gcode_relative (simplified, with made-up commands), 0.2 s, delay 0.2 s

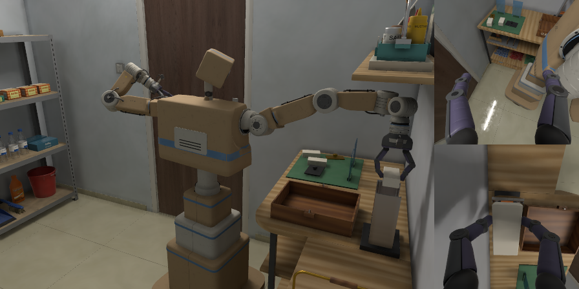R -4 -808 1063, -15 -3 -99, -19 98 0, 46, tips 0 -31 146, 0 32 146. L 166 365 1157, 36 -72 -60, -86 -50 7, 126, tips 0 75 146, 0 -74 147. Base. Camera -1228 -963 1554, 76 56 -33, 59 -81 -1

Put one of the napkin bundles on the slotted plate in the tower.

T1 G91 G1 X1.6 Y0.8 Z-12.4 A0.0 B0.0 C-0.3 S31.6
